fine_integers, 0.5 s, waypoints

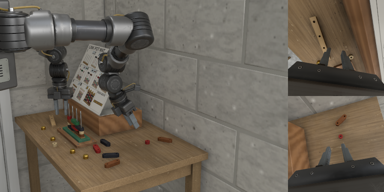R 560 -322 91, 43 -21 -88, -43 -91 1, 34. L 592 121 56, 0 0 -100, 43 -90 0, 34. Camera -582 -1118 589, 81 53 -26, 54 -84 -1
56047,-32186,9103,28729,-6391,7206,3392,59220,12132,5603,30637,6868,20,3378

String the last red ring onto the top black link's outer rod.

59525,-36635,5712,28783,-6268,7193,3392,59217,12182,5591,30631,6869,6,3378
